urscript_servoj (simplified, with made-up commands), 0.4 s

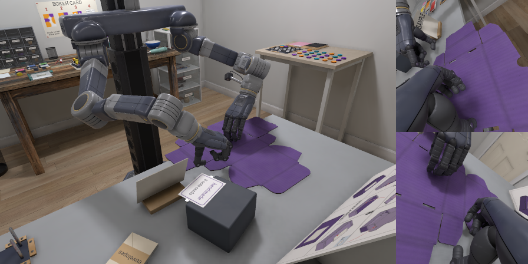R joints 19 72 -57 45 88 -76 -58, 638 -88 22, 2 7 -100, 28 96 7, 29, tips 16 17 107, 16 77 107, 6 44 74, -10 40 66, -21 39 60. L joints 34 70 -72 74 91 -73 -44, 544 85 17, 1 0 -100, -22 98 0, 54, tips 15 -11 124, 21 -79 125, 4 -82 125, -12 -81 122, -28 -82 110. Torso joints 446. Base. Camera 1104 -466 473, -71 50 -50, 60 80 -5
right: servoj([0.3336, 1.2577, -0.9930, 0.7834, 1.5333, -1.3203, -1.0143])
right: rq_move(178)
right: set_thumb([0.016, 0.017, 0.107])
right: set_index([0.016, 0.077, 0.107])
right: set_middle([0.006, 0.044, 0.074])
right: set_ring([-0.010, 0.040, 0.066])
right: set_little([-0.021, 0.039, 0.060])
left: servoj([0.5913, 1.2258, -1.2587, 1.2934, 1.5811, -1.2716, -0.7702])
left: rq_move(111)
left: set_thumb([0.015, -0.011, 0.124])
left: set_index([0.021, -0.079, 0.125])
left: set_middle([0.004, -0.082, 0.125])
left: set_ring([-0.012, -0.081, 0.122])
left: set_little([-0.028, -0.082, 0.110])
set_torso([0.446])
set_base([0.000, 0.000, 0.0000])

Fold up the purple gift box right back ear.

right: servoj([0.3233, 1.2162, -0.9983, 0.7615, 1.5225, -1.2858, -1.0487])
right: set_thumb([0.016, 0.016, 0.106])
right: set_index([0.016, 0.078, 0.108])
right: set_middle([0.006, 0.044, 0.075])
left: servoj([0.5976, 1.1859, -1.2733, 1.2744, 1.5742, -1.2502, -0.8121])
left: rq_move(152)
left: set_thumb([0.014, -0.021, 0.124])
left: set_index([0.022, -0.083, 0.125])
left: set_middle([0.003, -0.079, 0.126])
left: set_ring([-0.012, -0.080, 0.122])
set_torso([0.445])
set_base([0.000, 0.000, 0.0001])
